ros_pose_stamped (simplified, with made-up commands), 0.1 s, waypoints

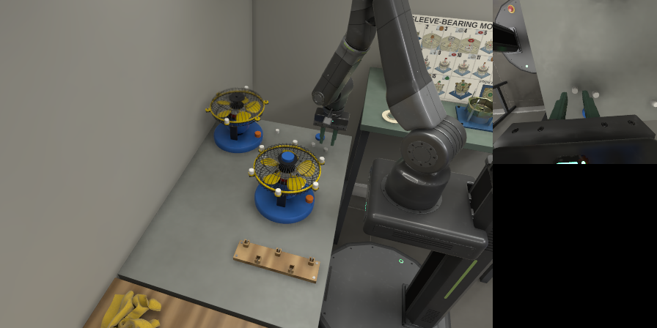R 326 -216 52, 0 0 -100, 100 0 0, 28. Base. Camera 287 779 862, 24 -68 -69, -95 -31 -2
pose: {position: {x: 0.3263, y: -0.2158, z: 0.0525}, orientation: {x: 0.706, y: 0.708, z: 0.001, w: 0.002}}
gripper: {position: 0.0282}
base: {forward: 0.0000, left: 0.0000, turn_left: 0.000}

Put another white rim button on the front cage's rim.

pose: {position: {x: 0.3263, y: -0.2153, z: 0.0412}, orientation: {x: 0.707, y: 0.708, z: 0.002, w: 0.001}}
base: {forward: 0.0003, left: 0.0000, turn_left: 0.000}
